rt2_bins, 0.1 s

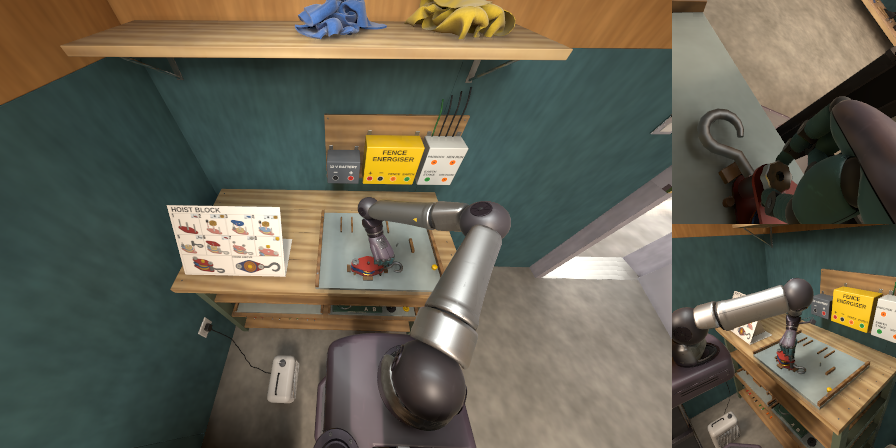R 465 -14 91, 0 -1 -100, -87 -50 0, 11, tips 15 28 124, 15 64 125, 7 45 62, -10 43 56, -22 41 51. Base. Camera 19 155 866, 63 2 -78, 3 -100 0

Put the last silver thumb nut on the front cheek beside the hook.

0 128 128 128 128 128 101 255 128 128 128 128 128 128 128 128 128 128 128 128 128 128 128 128 128 128
